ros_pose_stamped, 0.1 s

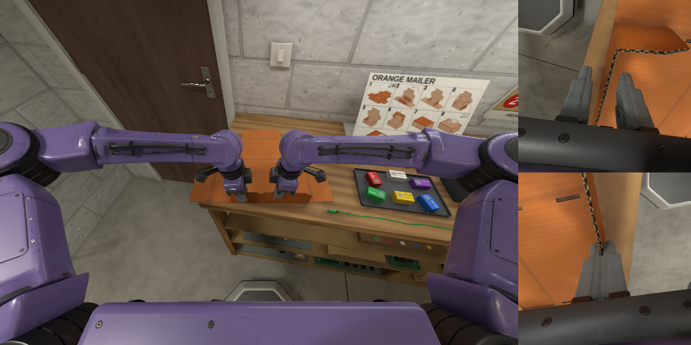R 419 -63 67, 0 14 -99, -100 1 0, 3. L 418 54 67, 0 -14 -99, 100 0 0, 29. Base. Head 0 52. Camera 125 0 557, 61 0 -79, 0 -100 0
right_pose: {position: {x: 0.4187, y: -0.0629, z: 0.0672}, orientation: {x: -0.703, y: 0.708, z: 0.049, w: 0.051}}
right_gripper: {position: 0.0026}
left_pose: {position: {x: 0.4181, y: 0.0538, z: 0.0669}, orientation: {x: 0.705, y: 0.706, z: -0.048, w: 0.049}}
left_gripper: {position: 0.0289}
base: {forward: 0.0000, left: 0.0000, turn_left: 0.000}
head: {pan: -0.001, tilt: 0.909}

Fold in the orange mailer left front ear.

right_pose: {position: {x: 0.4188, y: -0.0629, z: 0.0664}, orientation: {x: -0.703, y: 0.707, z: 0.051, w: 0.051}}
right_gripper: {position: 0.0003}
left_pose: {position: {x: 0.4183, y: 0.0538, z: 0.0669}, orientation: {x: 0.705, y: 0.706, z: -0.048, w: 0.049}}
left_gripper: {position: 0.0003}
head: {pan: 0.001, tilt: 0.907}
